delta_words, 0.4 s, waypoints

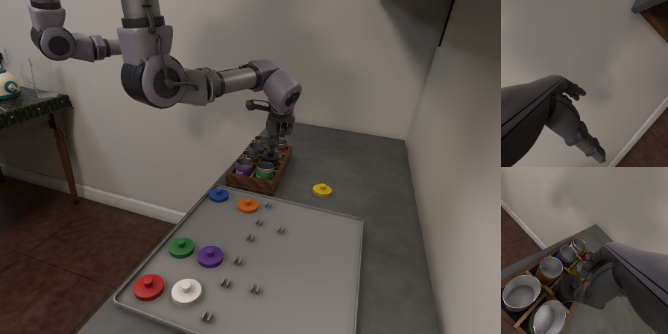R 86 390 877, 0 100 1, 10 -1 99, 25, tips 15 27 124, 22 67 125, 5 67 126, -11 40 66, -27 38 59. L -299 372 1299, -31 89 33, -50 14 -85, 96, tips 15 12 123, 26 -105 124, 5 -106 125, -16 -106 122, -40 -102 103. Base. Camera 503, 2 47 88, 100 -5 0

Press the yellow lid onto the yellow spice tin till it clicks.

R right 63 up 10 near 31 cw 4 open 2t500499500i500502500m500501500r500500500l500500500 L right 0 B500500500
